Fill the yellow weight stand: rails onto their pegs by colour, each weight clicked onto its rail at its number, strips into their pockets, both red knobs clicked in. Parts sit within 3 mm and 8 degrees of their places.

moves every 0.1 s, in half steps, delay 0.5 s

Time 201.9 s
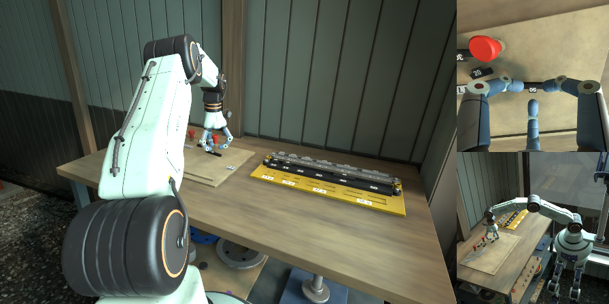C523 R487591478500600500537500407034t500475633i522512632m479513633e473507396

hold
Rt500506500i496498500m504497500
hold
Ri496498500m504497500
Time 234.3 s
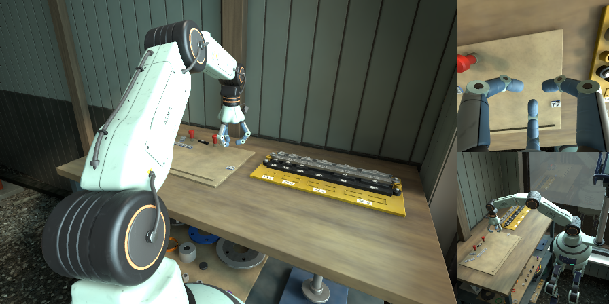C523 R501584476500600500538500408033t500475633i521512633m479512632e472501397

B527500500
B512500500
hold
hold
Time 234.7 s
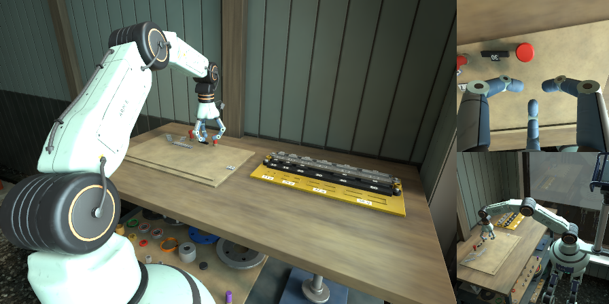C523 R481584486500600500538500408033t500475633i521512633m479512632e449501409

R510490513 B501500500
R517484533
R529492553
R541504559501502502500
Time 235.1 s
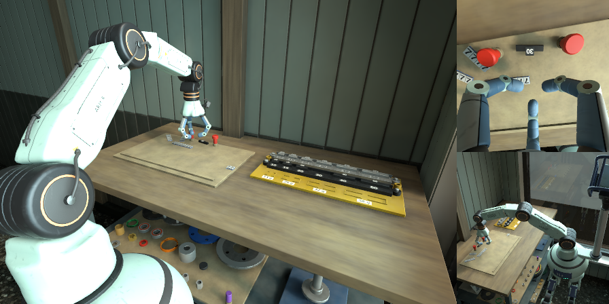C523 R466584494501600500538499408033t500475633i521512632m479512632e438501415

R534518547
R517528527
R507520512
hold
